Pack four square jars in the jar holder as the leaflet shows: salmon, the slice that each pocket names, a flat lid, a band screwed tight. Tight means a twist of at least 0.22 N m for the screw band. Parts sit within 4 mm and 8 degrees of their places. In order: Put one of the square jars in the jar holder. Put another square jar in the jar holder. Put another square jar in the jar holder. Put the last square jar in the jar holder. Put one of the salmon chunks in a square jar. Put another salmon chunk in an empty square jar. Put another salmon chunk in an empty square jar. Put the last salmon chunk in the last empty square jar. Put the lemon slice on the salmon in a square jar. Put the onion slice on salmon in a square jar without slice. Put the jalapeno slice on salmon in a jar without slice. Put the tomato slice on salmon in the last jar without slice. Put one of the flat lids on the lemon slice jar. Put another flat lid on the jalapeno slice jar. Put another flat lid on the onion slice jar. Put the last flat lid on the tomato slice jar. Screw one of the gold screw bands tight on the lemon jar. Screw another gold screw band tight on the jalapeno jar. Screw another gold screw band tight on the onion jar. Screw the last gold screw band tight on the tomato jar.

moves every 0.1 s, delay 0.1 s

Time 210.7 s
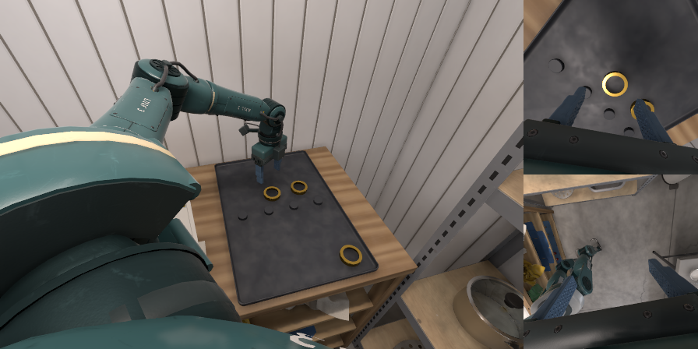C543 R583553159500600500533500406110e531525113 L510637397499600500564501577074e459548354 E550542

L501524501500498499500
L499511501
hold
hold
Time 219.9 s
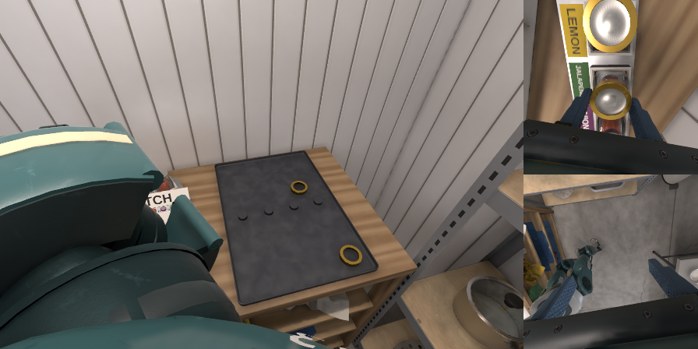C543 R583554159500600500533500406110e531525113 L380640377500600500472499596057e399555311 E550542

L501502500499555499500
L501502500499555499500
L501502499499554499500e501503498
L501502499499554500500
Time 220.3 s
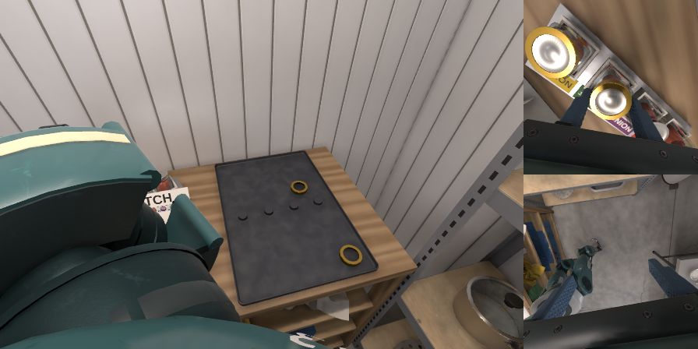C543 R583554159500600500533500406110e531525113 L380640378500600500553500585057e399555311 E550542

L501502500499554500500
L501502500499554499500e501503500
L501502500500554499500
L501502500500555499500
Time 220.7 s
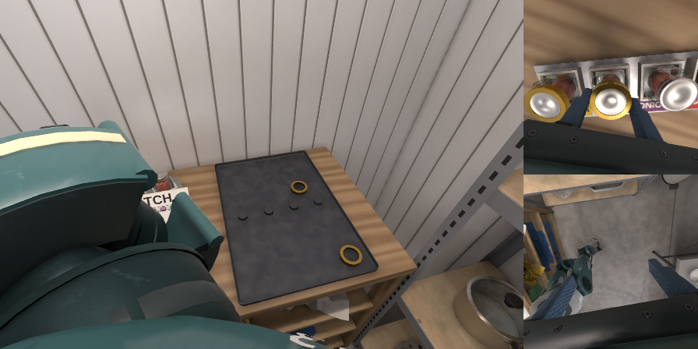C543 R583554159500600500533500406110e531525113 L380640377500600500598500519057e399556310 E550542

L501502500500555500500e500503499
L501502500500554500500
L501502500500554499500
L501502500500554499500e500503500
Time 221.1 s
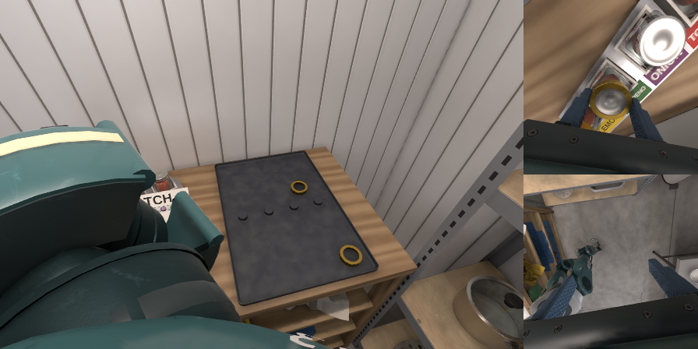C543 R583554159500600500533500406110e531525113 L380640377500600500581501441057e399557310 E550542

L501502500500555500500
L501502500500554500500
L501502500499554499500e502503499
L501502500499554499500
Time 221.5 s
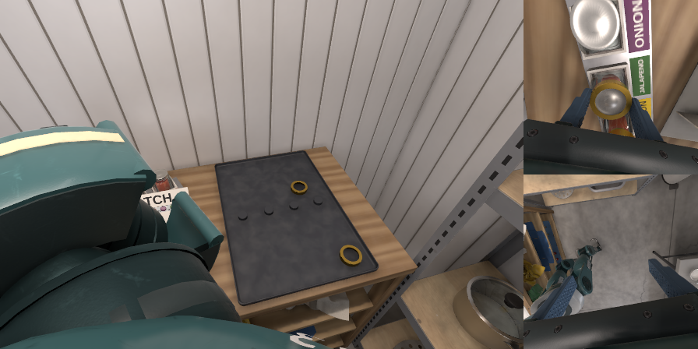C543 R583554159500600500533500406110e531525113 L379640377499600500511501401057e399557310 E550542

L501502500500554499500
L501502500500555499500
L501502500500552500500e500504498
L501502499500540500500
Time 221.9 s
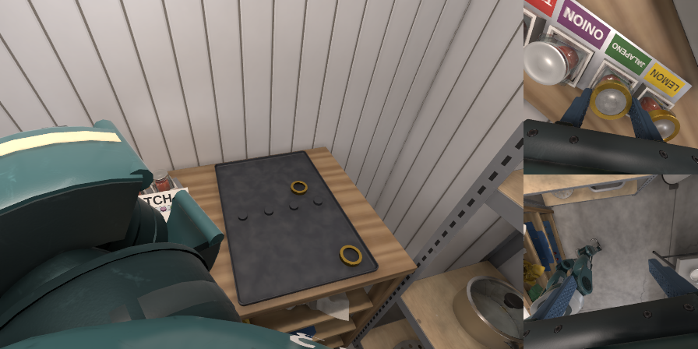C543 R583554159500600500533500406110e531525113 L379640377500600500442500418057e399558310 E550542

L501501499499528499500
L501501499499515499500
hold
hold
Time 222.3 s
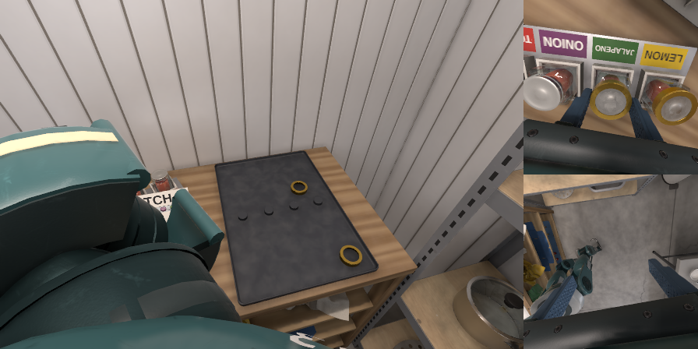C543 R583554159500600500533500406110e531525113 L379640377500600500412500452057e399558310 E550542

L501501499500500500514
L501501499500500500512
hold
hold
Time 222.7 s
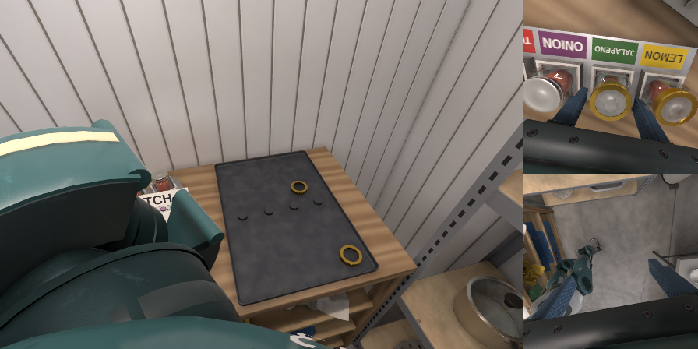C543 R583554159500600500533500406110e531525113 L380641377500600500412500452068e399558309 E550542

L500500500500499500500
L500500501500492500500
L500500501500482500500
L500500500500469500500
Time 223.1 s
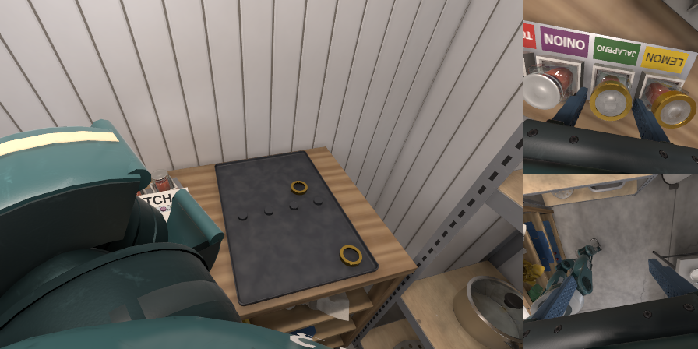C543 R583554159500600500533500406110e531525113 L380641377500600500417500444069e399558310 E550542

L499500499500458500500e499501501
L500500500500454500500
L500500500500452500500
L500499500500453500500e500501500
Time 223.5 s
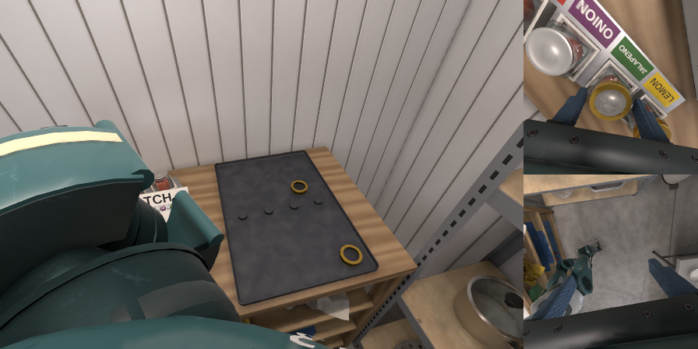C543 R583553159500600500533500406110e531525113 L380640377500600500467500406069e399557310 E550542

L499499500500455500500
L500500500500465500500
L500500500500477501477
L500500500500488501500
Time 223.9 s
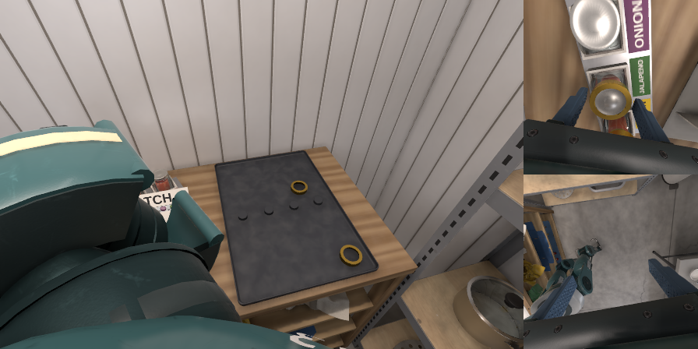C543 R583553159500600500533500406110e531525113 L380640377500600500526500403069e399557310 E550542

hold
hold
hold
hold
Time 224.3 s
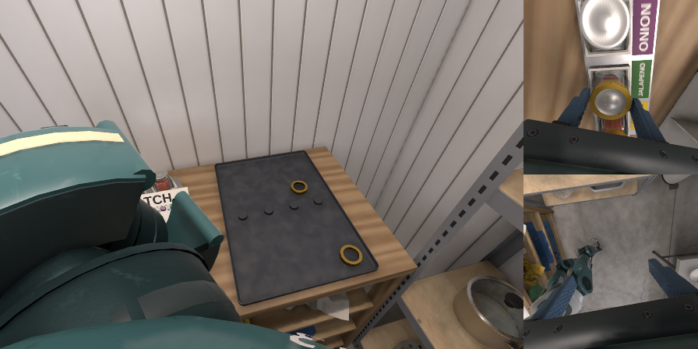C543 R583553159500600500533500406110e531525113 L380640377499600500532500405057e399557310 E550542

hold
hold
L500500500500502500500
L500500500500510499500
L500500500500521499500
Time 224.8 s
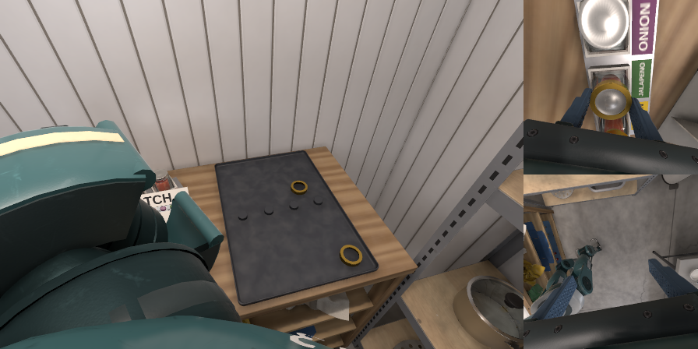C543 R583553159500600500533500406110e531525113 L379640377500600500529500404056e399557310 E550542

L500501500500536500500e500504500
L500501500500548500500
L501501500500552499500
L501501500500551499500e501502498
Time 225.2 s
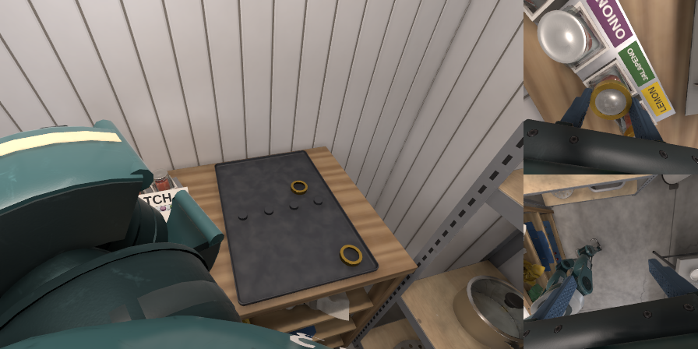C543 R583553159500600500533500406110e531525113 L379640377500600500480500402056e399558310 E550542

L501501500500541499500
L500501500500532500500
L500501500500519500500
hold
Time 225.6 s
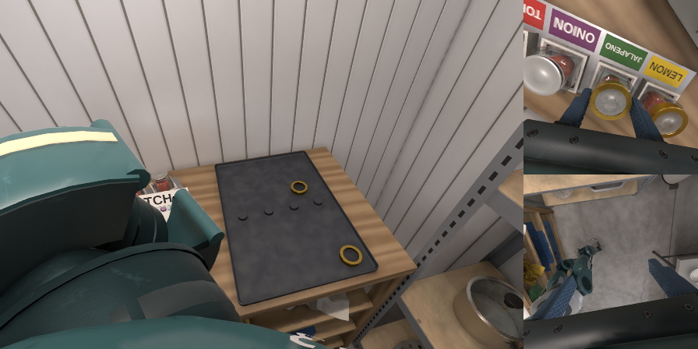C543 R583554159500600500533500406110e531525113 L379641377500600500429500429058e399558310 E550542

hold
L500500500500502500514
L500500500500501500512
hold
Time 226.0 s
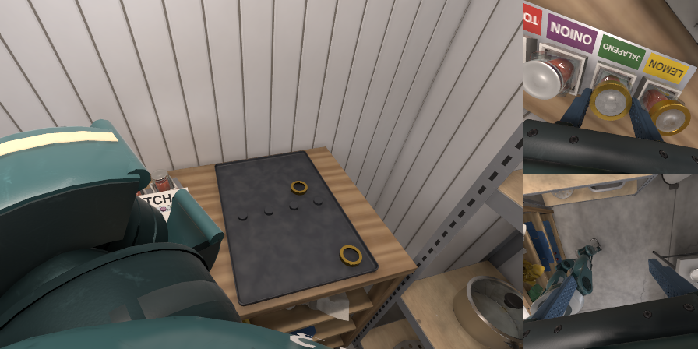C543 R583554159500600500533500406110e531525113 L380641377500600500425500434061e399558310 E550542

L500500500
hold
hold
L500492500
L502482501
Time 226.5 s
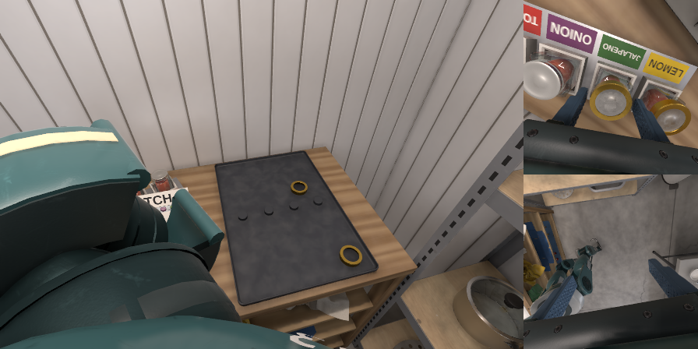C543 R583554159500600500533500406110e531525113 L380640377500600500424500435069e399558310 E550542

L511474502499496500500e495489494
L524471504499492499505
L539481507499487499500
L549495509498482499500
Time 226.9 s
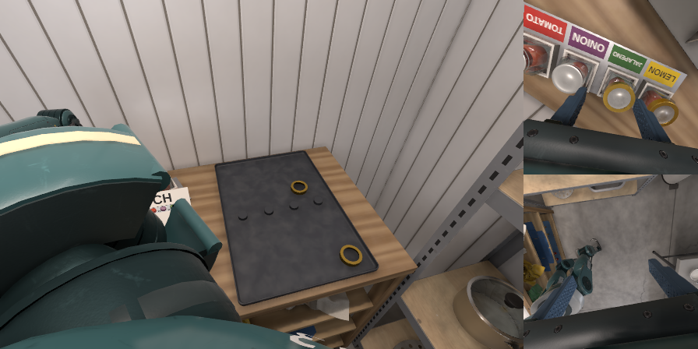C543 R583553159500600500533500406110e531525113 L387629379501600500430500428074e397553307 E550542

L554500510498481498500e505501511
L555501510499481497500
L554500510499481497500
L555500510499481497500
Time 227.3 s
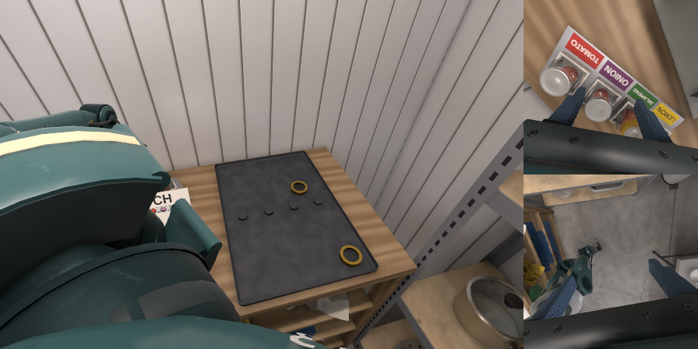C543 R583554159500600500533500406110e531525113 L408629382504600498451500413074e399552311 E550542

L555500510499480497500e510500518
L555500511499480497500e512499520
L554500511500481497500e513498520
L554499510500481497500
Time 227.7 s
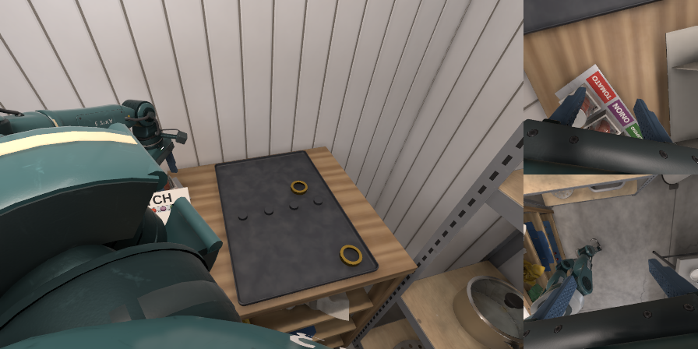C543 R583553159500600500533500406110e531525113 L436629387509600498482500402074e404551320 E550542

L554499511500481497500
L554500511500481498500
L554499511501481498500
L554499511501480497500
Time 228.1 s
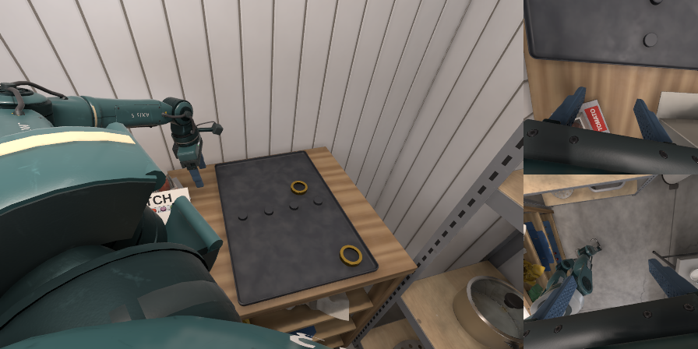C543 R583554159500600500533500406110e531525113 L460629391512599501511500401074e412547331 E550542

L554500511501480497500
L553500511501481497500
L554499511502481497500
Re499500500 L554499511502481497500e536498520
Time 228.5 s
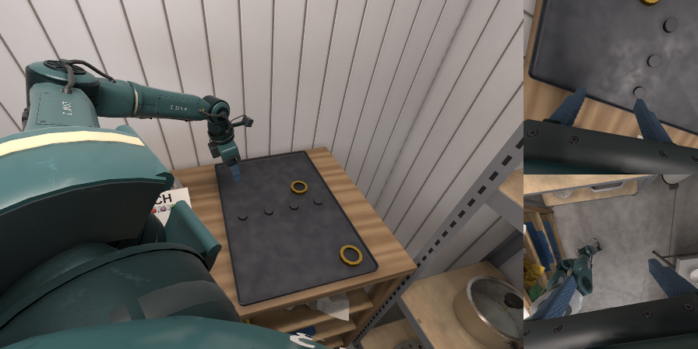C543 R583554159500600500533500406110e531525113 L484629395515599507540500408074e426543342 E550542

L554499512502481497500
L552500512502481498500
L553502512502481498500
L553506511502481498500
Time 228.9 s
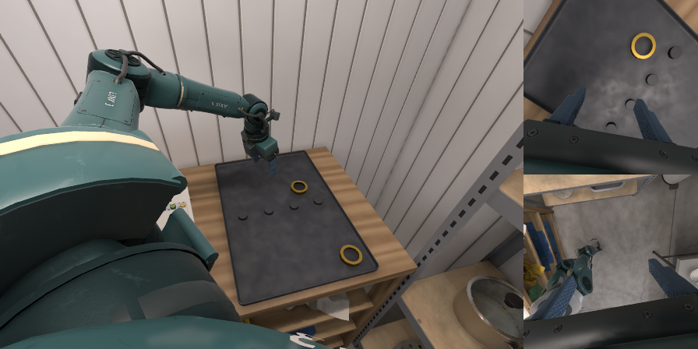C543 R583553159500600500533500406110e531525113 L509629400516598514565500424074e443542350 E550542

L550512511502482498500
L548519510503483498500
L539529509503486499500
L528536507502489499500
